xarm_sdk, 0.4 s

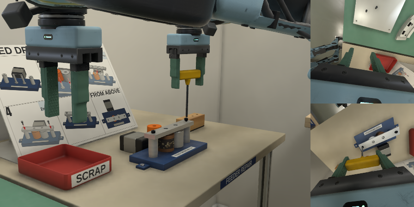R 470 -56 174, 0 0 -100, 26 97 0, 79. L 439 390 181, 1 0 -100, 100 -6 1, 50. Base. Camera 55 748 289, 53 -83 -19, -84 -54 0
right.set_servo_cartesian([469.9, -56.2, 174.3, 179.9, 0.2, 164.9])
right.set_gripper_position(612)
left.set_servo_cartesian([439.0, 390.1, 181.0, 179.4, 0.1, 86.5])
left.set_gripper_position(390)
base.move(0.0, 0.0, 0.0)

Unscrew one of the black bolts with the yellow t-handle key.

right.set_servo_cartesian([470.2, -54.8, 175.0, 179.8, 0.2, 113.5])
right.set_gripper_position(535)
left.set_servo_cartesian([438.8, 390.3, 181.1, 179.4, 0.1, 86.5])
